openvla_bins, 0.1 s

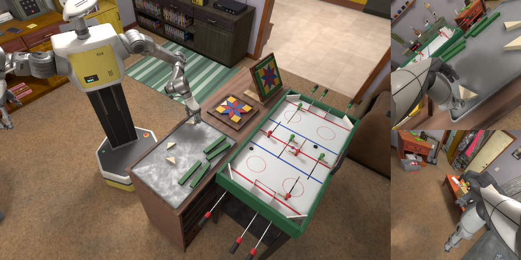R -734 -62 947, 0 63 77, 5 77 -63, 104, tips 9 -10 133, 25 112 135, 7 113 135, -11 113 131. L -18 -68 1454, 1 65 76, -69 -55 47, 55, tips 13 -15 134, 26 -86 135, 7 -87 135, -11 -44 71. Base. Camera 1129, 0 -64 -77

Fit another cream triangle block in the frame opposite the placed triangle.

128 128 128 128 128 128 255 128 128 128 128 128 128 128 128 128 128 128 128 128 129 129 128 128 128 136 128 128 128 128 128 128 128 128 128 128 128 128 128 128 128
